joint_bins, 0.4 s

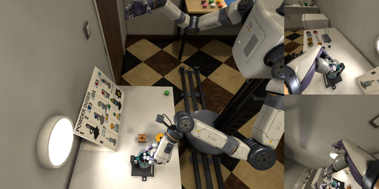R joints 45 28 -14 93 -90 47 -123, 649 -123 1342, 1 100 10, 100 -1 0, 96, tips 15 -12 123, 21 106 124, 4 106 125, -13 107 122, -28 104 102. L joints 15 43 -9 106 1 -83 113, 590 468 1028, 64 -4 -77, -6 -100 0, 5, tips 15 -29 125, 16 -55 126, 6 -44 66, -10 -42 59, -22 -41 53. Torso joints 811. Camera 583 654 1734, 4 -58 -81, -100 -5 -2

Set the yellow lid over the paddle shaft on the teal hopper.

128 128 128 128 128 128 129 255 128 128 128 128 128 128 128 128 128 128 128 128 128 128 128 132 131 128 138 133 116 127 148 128 152 128 128 100 127 128 128 131 128 128 130 127 128 129 127
